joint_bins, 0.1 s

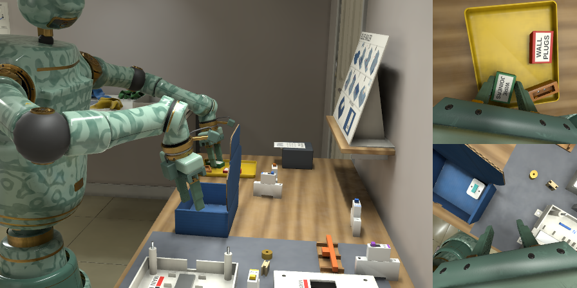R joints 92 51 -87 112 105 -89 45, 506 -193 131, 19 18 -97, 67 -74 -1, 50. L joints 59 77 -67 92 101 -69 14, 484 480 22, 23 -9 -97, -33 -94 1, 44. Torso joints 272. Base. Camera 679 -1213 533, -11 96 -25, 99 12 1

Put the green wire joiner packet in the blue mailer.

128 128 128 128 128 128 128 116 128 128 128 128 128 128 128 96 128 128 128 128
